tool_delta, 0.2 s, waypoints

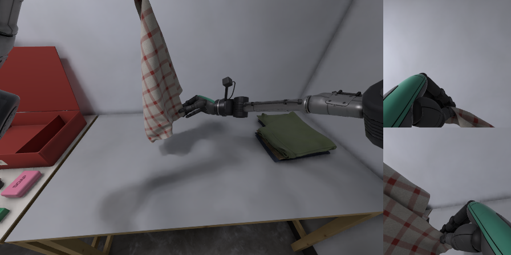R -40 306 481, -93 30 -23, -24 1 97, 0, tips 14 44 125, 21 51 126, 4 49 127, -13 46 122, -28 49 109. L -123 -42 460, -6 79 61, 8 62 -78, 0, tips 16 -42 124, 22 -51 126, 4 -44 124, -12 -47 122, -28 -49 109. Base. Head 0 30. Camera 511, 0 64 77, 100 0 0

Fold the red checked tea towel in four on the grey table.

Rt507546473i497473486m501485492r500500500l500500500 L500500500t505458473i496527485m502510494r500500500l500499500 B500500500 E500499
